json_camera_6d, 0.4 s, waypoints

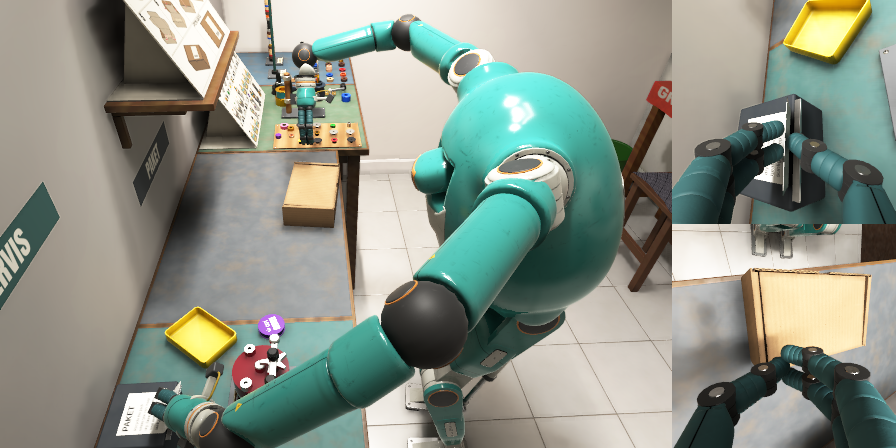R -84 -251 1397, 3 98 21, -7 21 -97, 0, tips 0 -4 145, 12 6 146, -12 5 146. L -273 304 790, -58 13 81, 75 48 46, 2, tips 0 11 145, 12 -8 147, -12 -7 147. Base. Camera 838, 0 -77 -63
{"right": {"position": [-0.084, -0.251, 1.397], "rotation": [0.997, -0.011, -0.070, -0.066, 0.212, -0.975], "gripper": 0.000, "thumb": [0.000, -0.004, 0.145], "index": [0.012, 0.006, 0.146], "middle": [-0.012, 0.005, 0.146]}, "left": {"position": [-0.273, 0.304, 0.790], "rotation": [0.329, -0.867, 0.374, 0.746, 0.482, 0.460], "gripper": 0.002, "thumb": [0.000, 0.011, 0.145], "index": [0.012, -0.008, 0.147], "middle": [-0.012, -0.007, 0.147]}, "base": [0.000, 0.000, 0.000]}

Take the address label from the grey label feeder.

{"right": {"position": [-0.084, -0.251, 1.397], "rotation": [0.997, -0.011, -0.070, -0.066, 0.212, -0.975], "gripper": 0.000, "thumb": [0.000, -0.002, 0.145], "index": [0.012, 0.005, 0.146], "middle": [-0.012, 0.003, 0.146]}, "left": {"position": [-0.286, 0.278, 0.768], "rotation": [0.329, -0.867, 0.374, 0.747, 0.482, 0.458], "gripper": 0.000, "thumb": [0.000, 0.010, 0.146], "index": [0.012, -0.005, 0.147], "middle": [-0.012, -0.005, 0.147]}, "base": [0.000, 0.000, 0.000]}
